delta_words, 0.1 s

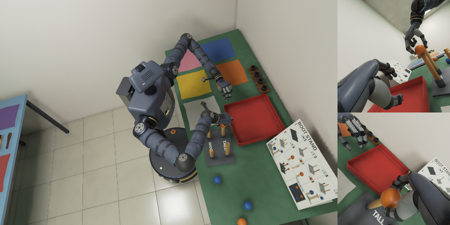R 78 1281 658, 0 100 0, 95 0 33, 42, tips 14 17 125, 24 75 125, 6 73 125, -10 43 56, -22 42 51. L 126 1333 879, 21 63 -75, -32 77 55, 44, tips 15 -17 124, 23 -76 125, 6 -77 125, -10 -40 66, -22 -39 59. Base. Camera 1489, -18 84 51, 98 21 0

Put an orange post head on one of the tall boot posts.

R right 0 open 5t500497500i500503500m500504500r500499500l501499500 L right 0 open 1t500500500i500500500m500500500r500500500l500500500 B500500500
